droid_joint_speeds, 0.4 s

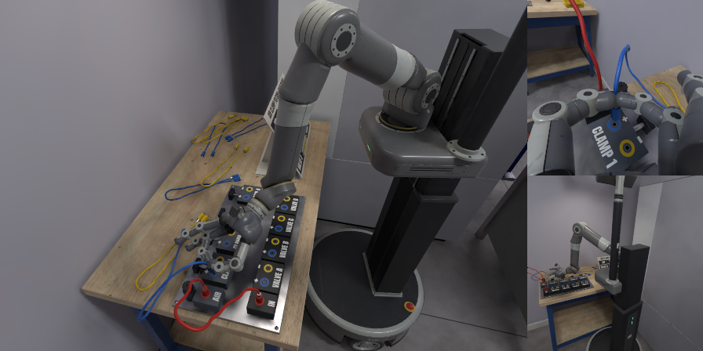R joints -34 55 -4 117 2 -73 113, 607 409 113, 63 69 -36, 75 -66 5, 0, tips 0 -11 158, 30 94 176, 0 10 162, -30 95 176. Torso joints 867. Base. Camera 430 793 747, 6 -76 -65, -100 -6 -2

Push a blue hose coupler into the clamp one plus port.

[0.01, 0.07, 0.02, -0.03, 0.03, -0.04, -0.02, 1.00, 0.000, 0.000, 0.000, 0.000, 0.000, 0.000, 0.000, 0.000, 0.000, 0.000, 0.000, 0.000, 0.000, 0.000, 0.000, 0.000]
